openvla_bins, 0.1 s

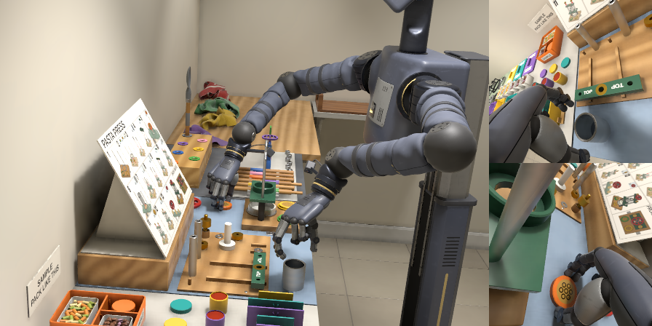R -65 120 1890, -16 93 33, -43 24 -87, 48, tips 15 11 125, 24 75 126, 6 74 126, -10 40 66, -21 39 60. L 121 198 1435, 1 98 19, 89 -9 44, 71, tips 15 -3 125, 24 -90 125, 6 -90 125, -10 -41 66, -21 -39 60. Base. Camera 1521, 6 -95 -31

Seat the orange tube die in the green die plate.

128 127 128 128 128 128 83 128 130 128 128 127 128 128 127 128 128 128 128 128 128 128 128 128 128 128 128 128 190 128 128 128 128 128 128 128 128 128 128 128 128 128 128 128 128 128 128
